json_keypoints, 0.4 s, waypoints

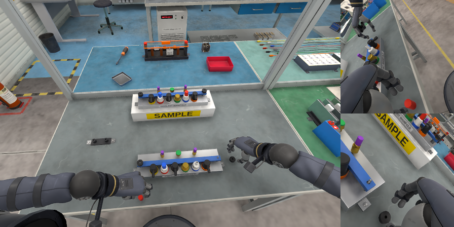R 447 -230 54, 0 0 -100, 84 54 0, 36, tips 15 21 124, 24 73 126, 6 72 125, -10 40 66, -21 40 59. L 237 141 59, 1 -3 -100, -38 93 -4, 29, tips 15 -25 125, 23 -69 125, 7 -69 125, -10 -40 66, -21 -39 59. Base. Camera 125 10 694, 62 8 -78, 14 -99 0
{"right": {"points": [446.6, -230.1, 173.9, 423.0, -244.9, 53.9, 470.4, -214.6, 54.0], "thumb": [14.7, 21.1, 124.1], "index": [23.6, 72.6, 125.7], "middle": [6.1, 72.1, 124.9], "ring": [-9.7, 40.4, 66.3], "little": [-21.1, 39.6, 59.5]}, "left": {"points": [235.7, 145.1, 179.1, 228.2, 163.8, 58.4, 246.6, 118.7, 60.1], "thumb": [14.5, -25.0, 124.7], "index": [23.4, -68.7, 125.4], "middle": [6.5, -68.8, 125.3], "ring": [-9.6, -40.0, 66.0], "little": [-21.0, -39.2, 59.4]}, "base": [0.0, 0.0, 0.000]}

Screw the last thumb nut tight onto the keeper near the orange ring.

{"right": {"points": [445.9, -230.8, 135.4, 422.4, -245.5, 15.4, 469.6, -215.4, 15.5], "thumb": [14.3, 21.3, 124.0], "middle": [6.1, 72.0, 125.0], "ring": [-9.7, 40.5, 65.7], "little": [-20.9, 39.6, 59.5]}, "left": {"points": [235.7, 145.1, 179.2, 228.3, 163.5, 58.4, 246.5, 118.9, 60.1], "thumb": [14.7, -25.0, 124.7], "middle": [6.5, -68.6, 125.3], "ring": [-9.7, -40.0, 65.9], "little": [-21.5, -39.3, 58.7]}, "base": [0.1, 0.0, 0.000]}
